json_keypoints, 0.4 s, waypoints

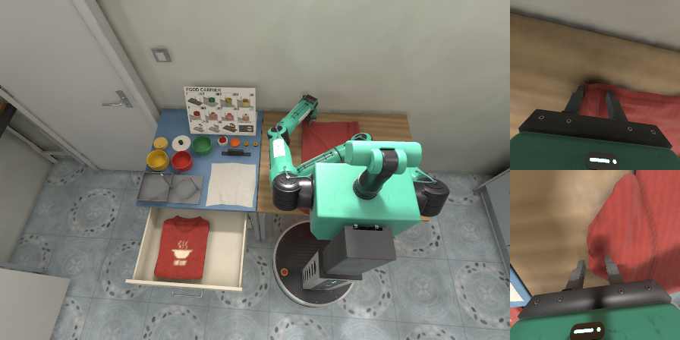R 263 217 193, 0 0 -100, 0 -100 0, 38. L 756 109 192, 6 0 -100, 1 -100 0, 44. Base. Camera -315 304 1625, 45 7 -89, 6 -100 -5
{"right": {"points": [262.8, 216.7, 312.8, 262.8, 245.7, 192.8, 262.8, 187.6, 192.8]}, "left": {"points": [748.7, 109.7, 312.0, 755.9, 77.6, 192.3, 755.4, 141.3, 192.2]}, "base": [0.0, 0.0, 0.000]}

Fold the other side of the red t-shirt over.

{"right": {"points": [262.6, 214.6, 312.6, 262.6, 242.1, 192.6, 262.7, 187.0, 192.7]}, "left": {"points": [749.6, 107.0, 309.7, 756.6, 78.4, 189.8, 756.1, 136.0, 189.9]}, "base": [0.1, 0.0, 0.000]}
